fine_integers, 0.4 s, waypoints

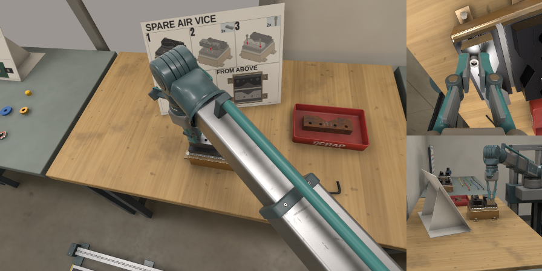R 643 -476 125, 0 0 -100, -29 -96 0, 10. Base. Camera 480 -184 638, 23 -48 -84, -96 -24 -12
64329,-47551,12533,31059,-4552,1,1048,0,0,0

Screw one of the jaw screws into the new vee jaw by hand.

64330,-47550,12533,31141,3957,10,2065,7,0,0
